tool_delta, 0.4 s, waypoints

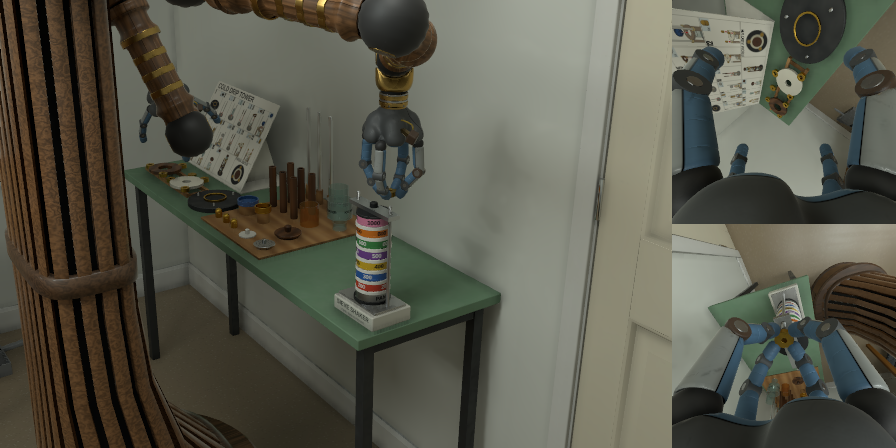R 118 627 1754, 0 100 0, -89 0 46, 24, tips 0 -21 179, 22 0 179, 0 22 179, -22 0 178. L -455 705 2489, 10 82 56, 25 53 -81, 195, tips 0 110 179, 110 0 179, 0 -110 179, -110 0 179. Base. Camera 951, 0 37 93, 100 0 0

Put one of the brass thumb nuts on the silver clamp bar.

R500500517500500500485t500511494i486500492m500485492r513499493 L500500500 B500500500
